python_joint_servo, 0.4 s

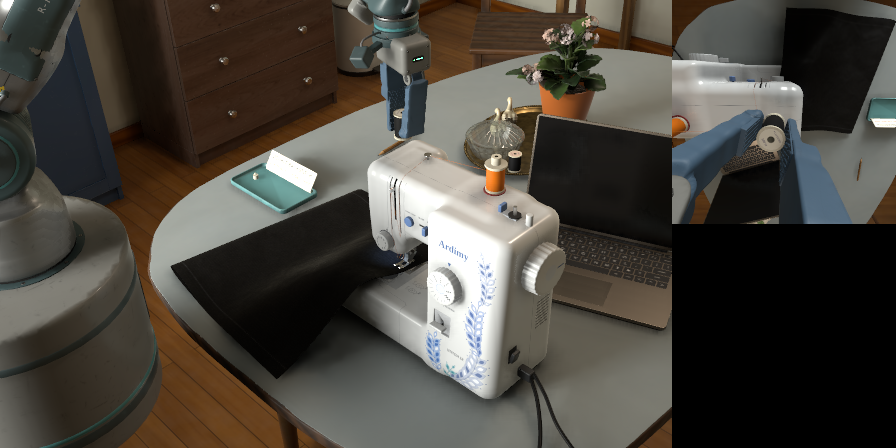R joints 27 32 94 0 53 -5, 548 -259 1092, 0 0 -100, 36 93 0, 27. Torso joints 286. Base. Camera -312 -979 1683, 58 59 -57, 68 -73 -7
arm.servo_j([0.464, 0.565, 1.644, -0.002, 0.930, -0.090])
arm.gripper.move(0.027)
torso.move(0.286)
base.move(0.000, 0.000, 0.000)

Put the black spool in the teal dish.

arm.servo_j([0.334, 0.533, 1.682, -0.001, 0.930, 0.392])
arm.gripper.move(0.019)
